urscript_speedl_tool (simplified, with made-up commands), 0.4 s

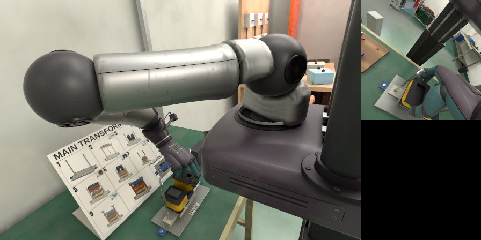R -35 440 502, 0 100 0, 82 0 -57, 63, tips 15 4 125, 24 82 126, 6 82 125, -10 42 56, -22 42 51. Base. Camera 539, -5 42 91, 99 12 0

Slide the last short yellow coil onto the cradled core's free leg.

speedl(in_tool([0.001, 0.002, 0.030, 0.00, 0.00, 0.00]), a=5)
rq_move(128)
set_thumb([0.000, 0.000, 0.000])
set_index([0.000, 0.000, 0.000])
set_middle([0.000, 0.000, 0.000])
set_ring([0.000, 0.000, 0.000])
set_little([0.000, 0.000, 0.000])
set_base([0.000, 0.000, 0.000])
